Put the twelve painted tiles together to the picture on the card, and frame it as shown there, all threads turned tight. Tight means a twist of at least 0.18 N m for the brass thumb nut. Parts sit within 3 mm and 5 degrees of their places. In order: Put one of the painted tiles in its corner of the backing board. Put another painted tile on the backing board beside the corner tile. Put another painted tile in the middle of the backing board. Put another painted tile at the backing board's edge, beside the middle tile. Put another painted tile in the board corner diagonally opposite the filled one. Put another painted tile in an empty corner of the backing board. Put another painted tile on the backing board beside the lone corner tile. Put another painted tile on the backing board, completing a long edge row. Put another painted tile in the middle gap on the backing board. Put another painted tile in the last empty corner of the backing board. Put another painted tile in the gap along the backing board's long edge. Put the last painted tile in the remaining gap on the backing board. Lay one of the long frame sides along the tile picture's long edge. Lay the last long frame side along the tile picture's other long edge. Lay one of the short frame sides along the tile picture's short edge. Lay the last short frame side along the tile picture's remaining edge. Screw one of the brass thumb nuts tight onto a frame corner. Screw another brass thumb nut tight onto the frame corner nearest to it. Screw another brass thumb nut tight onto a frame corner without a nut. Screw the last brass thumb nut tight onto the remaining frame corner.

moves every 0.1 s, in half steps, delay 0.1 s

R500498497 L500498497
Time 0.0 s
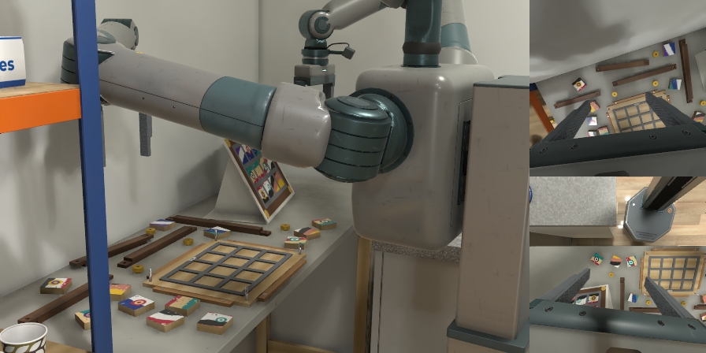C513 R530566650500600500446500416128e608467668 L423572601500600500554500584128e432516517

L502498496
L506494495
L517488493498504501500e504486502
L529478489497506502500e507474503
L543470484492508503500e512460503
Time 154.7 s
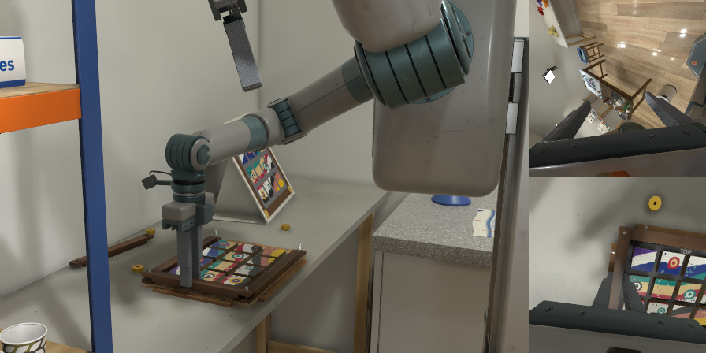C513 R463627560500600500541500591023e514552628 L493505443523564426519571567128e492411426

R502508499
R502506499
R502504499
hold
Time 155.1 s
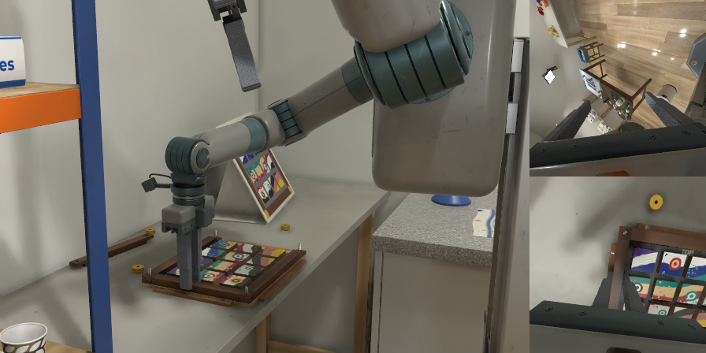C513 R463628560500600500541500591023e514553627 L493505443523564426519571567128e492411426

hold
hold
R502498499
hold
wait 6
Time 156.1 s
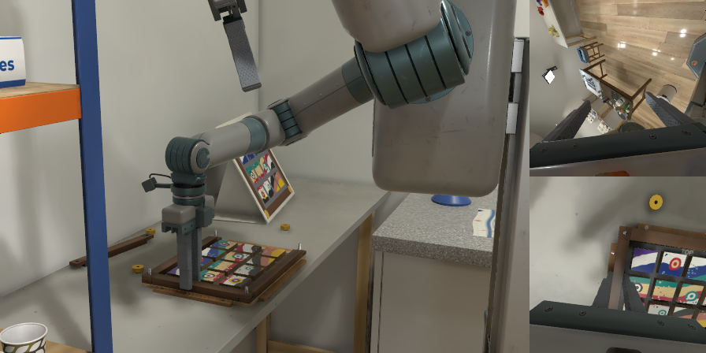C513 R463628560500600500541500591023e514553627 L493505443523564426519571567128e492411426

R502498499500500500510
R502498499500500500504
R502498499
hold
hold
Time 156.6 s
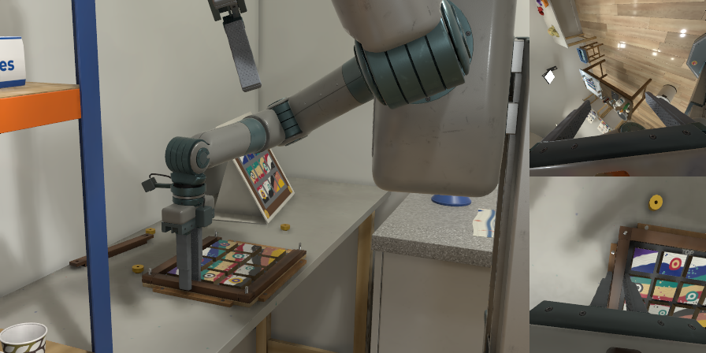C513 R463628560500600500541500591027e514553627 L493505443523564426519571567128e492411426

R501484497
R501460497
R485446518503516501500
R458442552504542507500
R431454584506570511500
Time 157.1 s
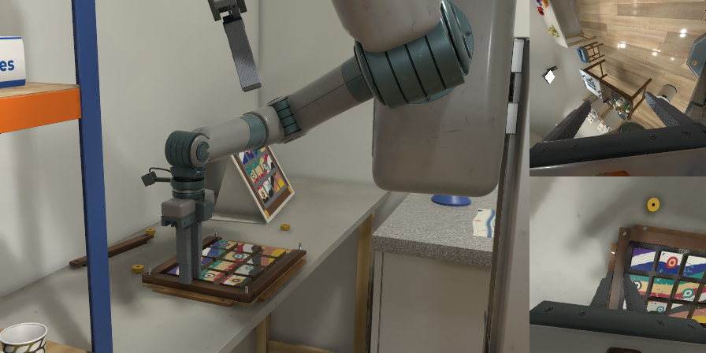C513 R462624561500600500542500591027e514551628 L493505443523564426519571567128e492411426

R414472609504590513512
R401486622503602516500
R397494627502606518500
R396496630501608521500
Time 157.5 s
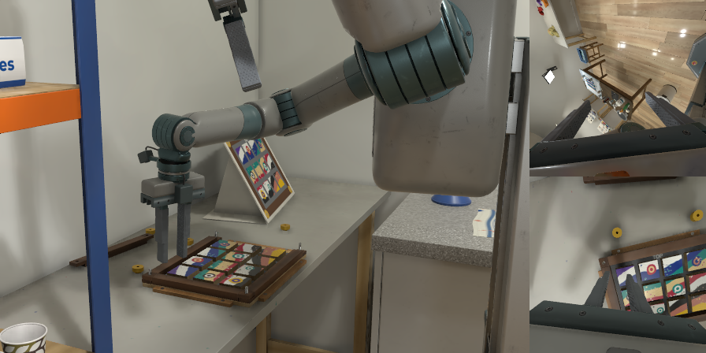C513 R450618575494600503576502565039e515548631 L493505443523564426519571567128e492411426

R396496632499608523500
R394496632498608526500
R394498632496608527500
R399500627494602527500
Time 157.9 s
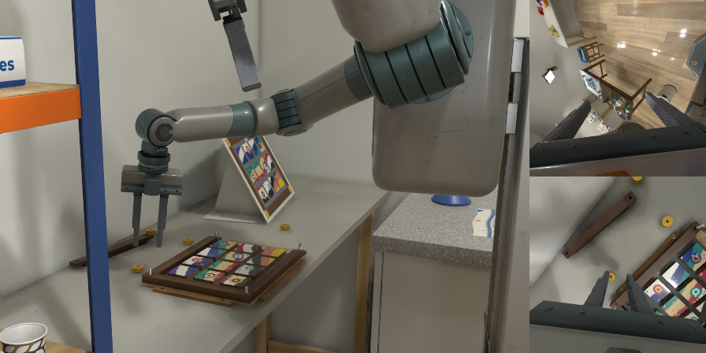C513 R433618596487599508599512511039e516548632 L493505443523564426519571567128e492411426

R406504618492594528500
R424512595493576523500
R446520566495554516500
R468524538499532511500
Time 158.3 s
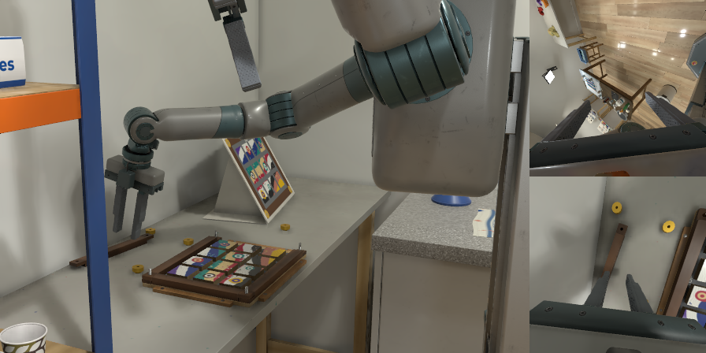C513 R418619615480597513588524460039e514549629 L493505443523564426519571567128e492411426

R486522515500516506500
R496516506
hold
hold
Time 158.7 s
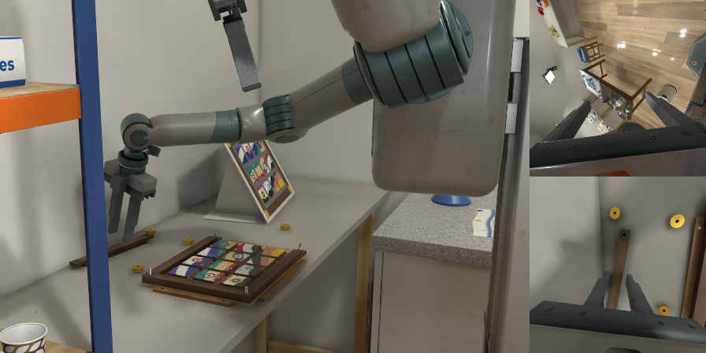C513 R414623620478596515581527447039e512551627 L493505443523564426519571567128e492411426

R501500497
hold
hold
hold
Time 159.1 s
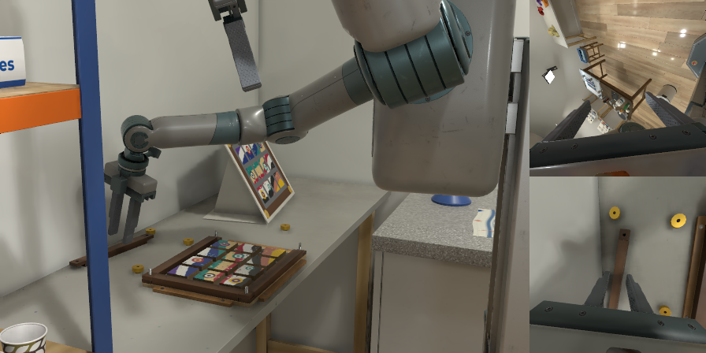C513 R414623620477596515580527447039e513552627 L493505443523564426519571567128e492411426

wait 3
R503496497
hold
hold
R502496499
hold
hold
R501500497
R498512501
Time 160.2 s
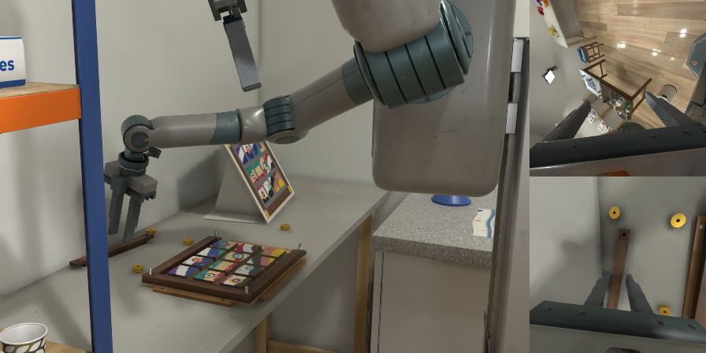C513 R414623620477596515580527447039e513552627 L493505443523564426519571567128e492411426

R496526501
R495532504
R494530502
R496520501
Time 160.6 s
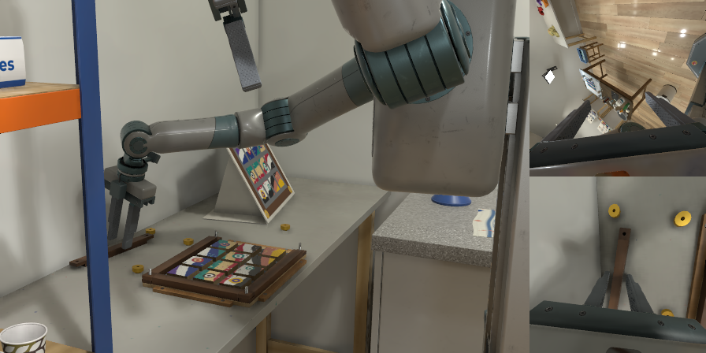C513 R413627621477596515580527447039e512553625 L493505443523564426519571567128e492411426

R500510500501502502461
hold
hold
hold
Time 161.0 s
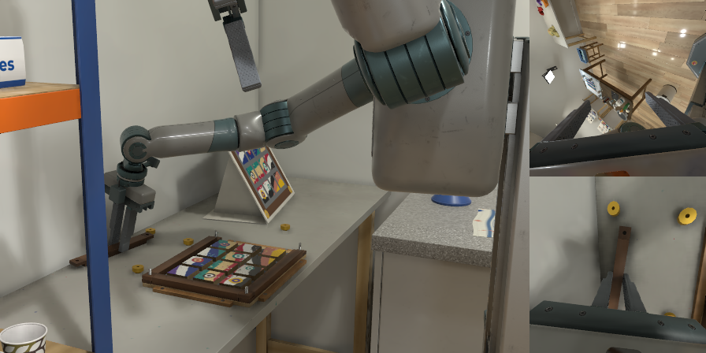C513 R412629621477596515580527447024e512554624 L493505443523564426519571567128e492411426

R501494497
R507476496
R516452492500496500500
R546428491501482496500
R577418491501462491500e551458563
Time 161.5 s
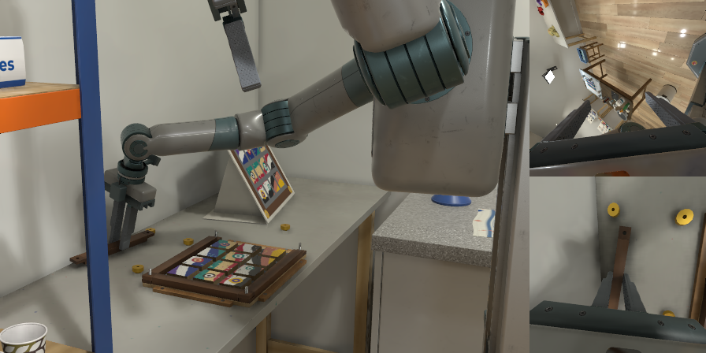C513 R413627621477596515580528447023e513553626 L493505443523564426519571567128e492411426

R615432497501438485500
R645456504503416482500
R666478510502400480500
R675490511500390481500
